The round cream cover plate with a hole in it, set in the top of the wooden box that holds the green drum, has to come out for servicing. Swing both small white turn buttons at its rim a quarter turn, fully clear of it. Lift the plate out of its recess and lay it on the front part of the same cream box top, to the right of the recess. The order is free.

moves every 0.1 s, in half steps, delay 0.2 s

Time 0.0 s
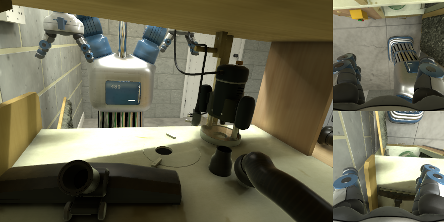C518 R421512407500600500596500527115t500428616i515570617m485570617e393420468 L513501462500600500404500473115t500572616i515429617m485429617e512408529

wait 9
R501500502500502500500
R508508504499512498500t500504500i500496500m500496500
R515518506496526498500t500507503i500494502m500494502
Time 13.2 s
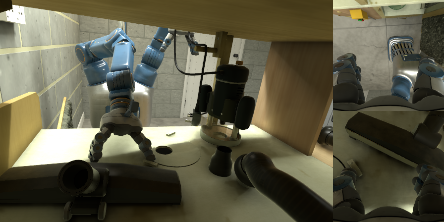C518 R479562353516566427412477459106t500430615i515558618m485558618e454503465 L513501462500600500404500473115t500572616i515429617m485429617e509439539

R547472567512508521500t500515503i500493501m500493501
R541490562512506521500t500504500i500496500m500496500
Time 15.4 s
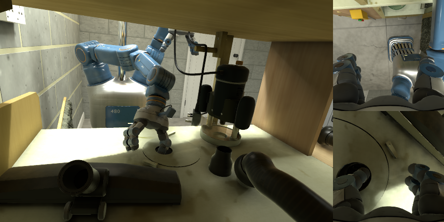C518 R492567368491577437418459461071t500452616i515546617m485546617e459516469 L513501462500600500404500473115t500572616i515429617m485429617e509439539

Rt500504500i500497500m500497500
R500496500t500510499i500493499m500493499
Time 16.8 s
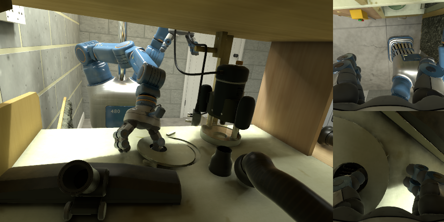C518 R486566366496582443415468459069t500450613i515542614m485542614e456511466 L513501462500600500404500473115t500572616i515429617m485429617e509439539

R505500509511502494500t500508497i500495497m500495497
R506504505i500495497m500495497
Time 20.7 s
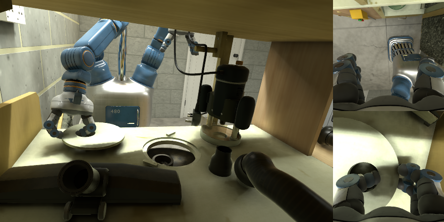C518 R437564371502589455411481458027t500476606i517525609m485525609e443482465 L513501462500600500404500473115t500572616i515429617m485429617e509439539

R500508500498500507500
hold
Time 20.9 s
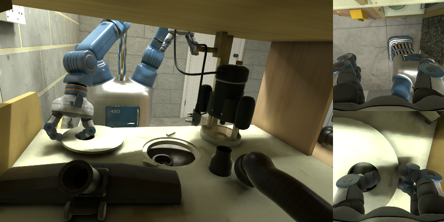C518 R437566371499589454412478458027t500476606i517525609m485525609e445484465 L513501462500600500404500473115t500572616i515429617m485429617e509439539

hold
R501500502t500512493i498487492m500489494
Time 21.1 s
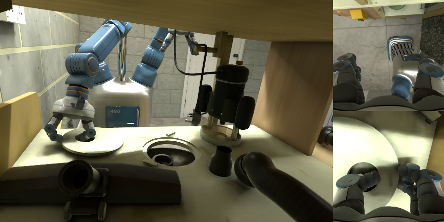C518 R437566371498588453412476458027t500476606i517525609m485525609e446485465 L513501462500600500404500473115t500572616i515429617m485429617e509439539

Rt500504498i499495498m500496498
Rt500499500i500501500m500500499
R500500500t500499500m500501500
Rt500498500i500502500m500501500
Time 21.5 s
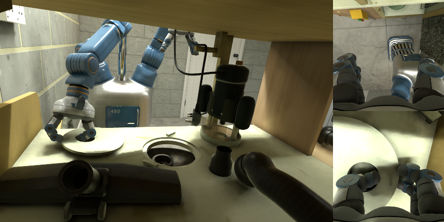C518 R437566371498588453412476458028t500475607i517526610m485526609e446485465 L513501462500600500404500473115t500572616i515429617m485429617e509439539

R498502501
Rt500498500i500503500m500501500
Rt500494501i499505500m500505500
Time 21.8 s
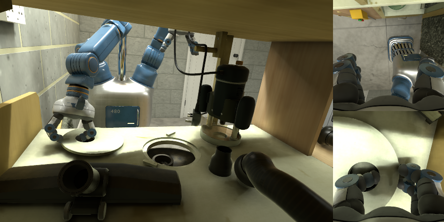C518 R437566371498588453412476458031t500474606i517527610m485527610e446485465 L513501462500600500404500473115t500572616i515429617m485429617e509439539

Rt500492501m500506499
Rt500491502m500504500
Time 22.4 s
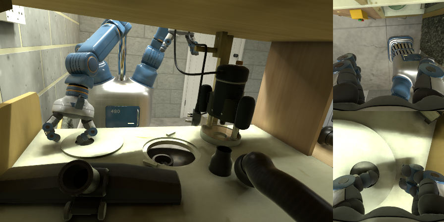C518 R437566371498588453412476458042t500467606i516532610m485532610e446484465 L513501462500600500404500473115t500572616i515429617m485429617e509439539

R504502502t500491503
R502490506t500492503
R501474512
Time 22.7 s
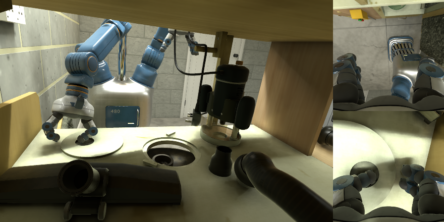C518 R437566371498588453412476458045t500465606i515533610m485533609e446484465 L513501462500600500404500473115t500572616i515429617m485429617e509439539

R499452521t500498501e508468527
R497440532t500504500e512460539
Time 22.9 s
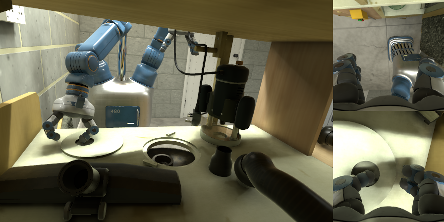C518 R437564372498589454412476458050t500460609i515533610m485533609e446482467 L513501462500600500404500473115t500572616i515429617m485429617e509439539

R499442544t500506499e510452545
R499446551
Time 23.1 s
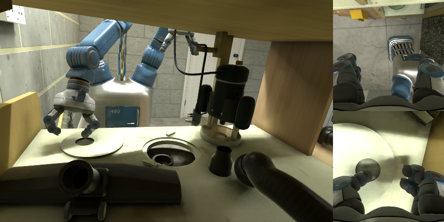C518 R437558374498588453412476458052t500459609i515533610m485534609e447478471 L513501462500600500404500473115t500572616i515429617m485429617e509439539

R501450560
R501456567
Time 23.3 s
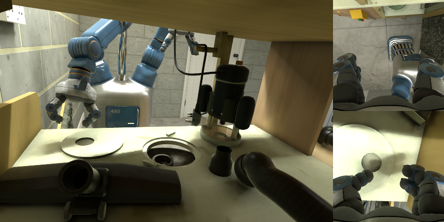C518 R437552380498588453412476458048t500463609i515533610m485534609e448471477 L513501462500600500404500473115t500572616i515429617m485429617e509439539

R501466557
R501478540
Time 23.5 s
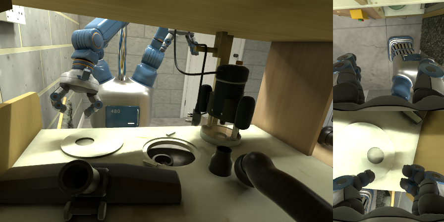C518 R437547387498588453412476458047t500464608i515533610m485534609e448466484 L513501462500600500404500473115t500572616i515429617m485429617e509439539

R499490521
hold
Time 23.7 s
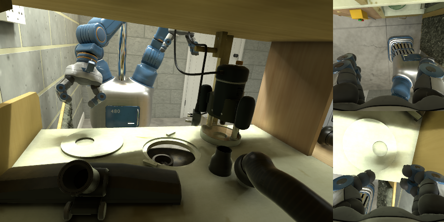C518 R437544392498588453412476458046t500464608i515533610m485534609e448462488 L513501462500600500404500473115t500572616i515429617m485429617e509439539

hold
hold
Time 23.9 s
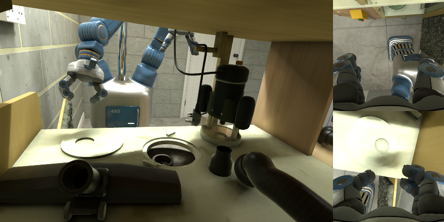C518 R437543394498588453412476458046t500465608i515533610m485534609e448462489 L513501462500600500404500473115t500572616i515429617m485429617e509439539

hold
hold
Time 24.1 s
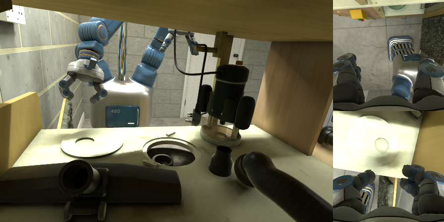C518 R437543394498588453412476458046t500465608i515533610m485534609e448462489 L513501462500600500404500473115t500572616i515429617m485429617e509439539

hold
hold
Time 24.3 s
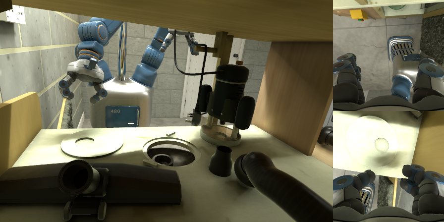C518 R437543394498588453412476458046t500465608i515533610m485534609e448462489 L513501462500600500404500473115t500572616i515429617m485429617e509439539

hold
hold
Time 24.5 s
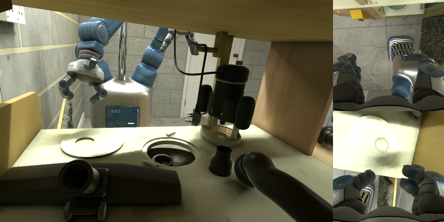C518 R437543394498588453412476458046t500465608i515533610m485534609e448462489 L513501462500600500404500473115t500572616i515429617m485429617e509439539

hold
hold
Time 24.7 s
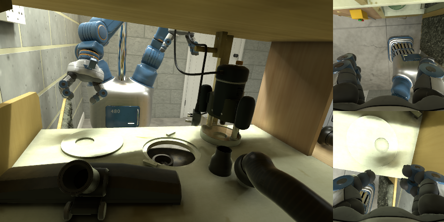C518 R437543394498588453412476458046t500465608i515533610m485534609e448462489 L513501462500600500404500473115t500572616i515429617m485429617e509439539

done
